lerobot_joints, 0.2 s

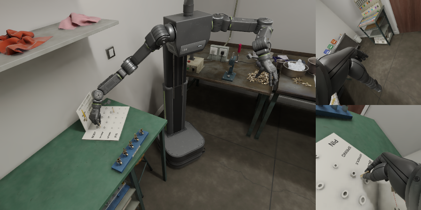R joints -34 34 60 56 75 -43 -45, 99 -721 51, 0 0 -100, 76 -65 0, 0, tips 12 33 105, 13 48 107, 5 37 57, -8 35 51, -18 33 46. L joints 80 60 -87 118 50 -69 64, 524 220 316, 0 0 -100, -100 0 0, 81, tips 13 10 103, 18 -89 104, 3 -90 105, -11 -90 102, -24 -88 86. Torso joints 928. Base. Camera 1047 -675 880, -71 30 -64, 44 90 -6
{"right_j1.pos": -33.9, "right_j2.pos": 33.8, "right_j3.pos": 59.7, "right_j4.pos": 56.2, "right_j5.pos": 74.8, "right_j6.pos": -43.5, "right_j7.pos": -45.2, "right_grip.pos": 0, "right_thumb_x.pos": 12.2, "right_thumb_y.pos": 32.8, "right_thumb_z.pos": 105.3, "right_index_x.pos": 13.2, "right_index_y.pos": 48.0, "right_index_z.pos": 106.6, "right_middle_x.pos": 5.5, "right_middle_y.pos": 37.0, "right_middle_z.pos": 57.0, "right_ring_x.pos": -8.3, "right_ring_y.pos": 34.9, "right_ring_z.pos": 50.7, "right_little_x.pos": -18.0, "right_little_y.pos": 33.5, "right_little_z.pos": 45.5, "left_j1.pos": 80.1, "left_j2.pos": 60.4, "left_j3.pos": -86.8, "left_j4.pos": 117.7, "left_j5.pos": 50.3, "left_j6.pos": -68.9, "left_j7.pos": 64.3, "left_grip.pos": 100, "left_thumb_x.pos": 12.6, "left_thumb_y.pos": 10.3, "left_thumb_z.pos": 103.3, "left_index_x.pos": 17.7, "left_index_y.pos": -89.0, "left_index_z.pos": 104.3, "left_middle_x.pos": 3.3, "left_middle_y.pos": -89.5, "left_middle_z.pos": 105.3, "left_ring_x.pos": -10.5, "left_ring_y.pos": -90.1, "left_ring_z.pos": 102.1, "left_little_x.pos": -23.7, "left_little_y.pos": -87.9, "left_little_z.pos": 85.7, "t1.pos": 928.3, "forward.pos": 0.0, "left.pos": 0.0, "turn_left.pos": 0.0}

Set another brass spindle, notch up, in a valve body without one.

{"right_j1.pos": -35.3, "right_j2.pos": 33.6, "right_j3.pos": 59.6, "right_j4.pos": 59.5, "right_j5.pos": 73.3, "right_j6.pos": -44.0, "right_j7.pos": -41.5, "right_grip.pos": 0, "right_thumb_x.pos": 13.4, "right_thumb_y.pos": 41.1, "right_thumb_z.pos": 102.9, "right_index_x.pos": 14.3, "right_index_y.pos": 39.9, "right_index_z.pos": 103.4, "right_middle_x.pos": 5.4, "right_middle_y.pos": 37.3, "right_middle_z.pos": 56.9, "right_ring_x.pos": -8.4, "right_ring_y.pos": 34.5, "right_ring_z.pos": 51.0, "right_little_x.pos": -17.7, "right_little_y.pos": 33.8, "right_little_z.pos": 45.4, "left_j1.pos": 80.0, "left_j2.pos": 60.5, "left_j3.pos": -86.8, "left_j4.pos": 117.7, "left_j5.pos": 50.3, "left_j6.pos": -68.9, "left_j7.pos": 64.3, "left_grip.pos": 100, "left_thumb_x.pos": 12.6, "left_thumb_y.pos": 10.3, "left_thumb_z.pos": 103.3, "left_index_x.pos": 17.7, "left_index_y.pos": -89.0, "left_index_z.pos": 104.3, "left_middle_x.pos": 3.3, "left_middle_y.pos": -89.5, "left_middle_z.pos": 105.3, "left_ring_x.pos": -10.5, "left_ring_y.pos": -90.1, "left_ring_z.pos": 102.1, "left_little_x.pos": -23.7, "left_little_y.pos": -87.9, "left_little_z.pos": 85.7, "t1.pos": 928.3, "forward.pos": 0.1, "left.pos": 0.1, "turn_left.pos": 0.0}
